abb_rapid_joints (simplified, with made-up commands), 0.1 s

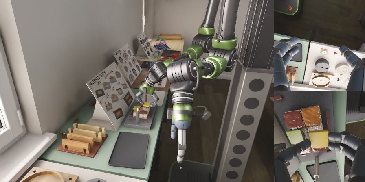R joints -49 2 75 -38 -58 -112, 399 56 873, 0 -2 -100, -100 7 0, 32, tips 0 -25 129, 12 24 130, -12 24 130. L joints 63 -15 116 -24 -69 -142, 196 541 1011, 0 0 -100, -16 99 0, 92, tips 0 55 145, 12 -54 147, -12 -54 146. Torso joints 838. Base. Camera 198 1061 1428, 23 -88 -41, -97 -25 0
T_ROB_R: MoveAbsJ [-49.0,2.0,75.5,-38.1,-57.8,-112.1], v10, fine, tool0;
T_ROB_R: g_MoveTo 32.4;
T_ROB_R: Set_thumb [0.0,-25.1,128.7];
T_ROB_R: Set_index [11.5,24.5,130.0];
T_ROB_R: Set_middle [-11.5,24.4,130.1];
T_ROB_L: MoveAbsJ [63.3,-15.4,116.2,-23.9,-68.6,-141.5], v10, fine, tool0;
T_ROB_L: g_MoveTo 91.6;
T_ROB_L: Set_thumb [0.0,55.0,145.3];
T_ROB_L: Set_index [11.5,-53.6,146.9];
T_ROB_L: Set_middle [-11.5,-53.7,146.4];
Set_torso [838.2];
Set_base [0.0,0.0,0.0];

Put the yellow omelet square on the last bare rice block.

T_ROB_R: MoveAbsJ [-48.2,1.5,73.3,-37.5,-51.4,-114.8], v100, fine, tool0;
T_ROB_R: g_MoveTo 17.6;
T_ROB_R: Set_thumb [0.0,-20.8,126.8];
T_ROB_R: Set_index [11.5,21.5,129.1];
T_ROB_R: Set_middle [-11.5,21.3,128.6];
T_ROB_L: g_MoveTo 92.0;
T_ROB_L: Set_thumb [0.0,54.7,145.3];
T_ROB_L: Set_index [11.5,-53.4,146.8];
T_ROB_L: Set_middle [-11.5,-53.5,146.3];
